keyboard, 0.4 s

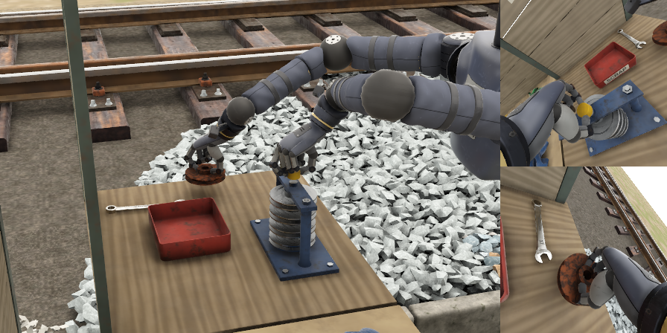R -125 870 1819, 0 100 0, -86 0 50, 20, tips 15 25 107, 18 75 108, 6 45 62, -10 43 56, -22 42 51. L 95 739 1525, 0 100 0, 97 0 25, 14, tips 17 -26 107, 17 -65 109, 6 -45 63, -10 -42 56, -22 -42 51. Base. Camera 929, 0 42 91, 100 1 0

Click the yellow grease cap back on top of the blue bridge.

R> x15 L> d1 f7 w1 x14
